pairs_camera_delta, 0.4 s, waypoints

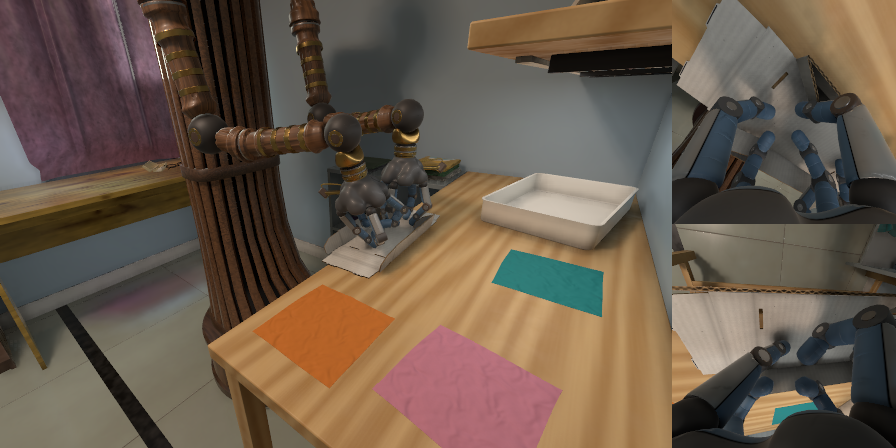R 98 44 790, 29 85 43, 93 -36 7, 15, tips 0 0 179, 34 0 132, 0 35 132, -34 0 132. L 191 -18 903, 2 92 38, 79 22 -57, 48, tips 0 35 177, 30 0 176, 0 -33 177, -30 0 176. Base. Camera 1178, -4 -92 -40

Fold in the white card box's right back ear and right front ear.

R: position x=-1 y=+4 z=+2 rotation rx=+0.0 ry=-0.1 rz=+0.3 grip=+10 thumb thumb_x=+0 thumb_y=-10 thumb_z=+5 index index_x=+0 index_y=+0 index_z=+0 middle middle_x=+0 middle_y=+0 middle_z=+0 ring ring_x=+0 ring_y=+0 ring_z=+0 | L: position x=-11 y=+7 z=-13 rotation rx=-1.6 ry=-0.4 rz=+1.0 grip=+7 thumb thumb_x=+0 thumb_y=+3 thumb_z=+1 index index_x=+3 index_y=+0 index_z=+1 middle middle_x=+0 middle_y=-3 middle_z=+1 ring ring_x=-3 ring_y=+0 ring_z=+1 | base forward=+0 left=+0 turn_left=+0.0
